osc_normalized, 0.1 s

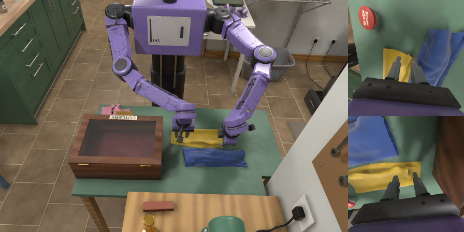R 499 73 52, -23 -1 -97, 1 -100 0, 37. L 525 267 47, -34 0 -94, 94 1 -34, 30. Base. Camera 1200 9 931, -68 2 -73, -1 100 4

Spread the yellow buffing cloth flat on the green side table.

[-0.019, 0.000, 0.041, -0.002, -0.055, 0.001, 0.21, -0.021, 0.012, 0.046, 0.000, -0.094, -0.001, 0.37, 0.000, 0.000, 0.000]
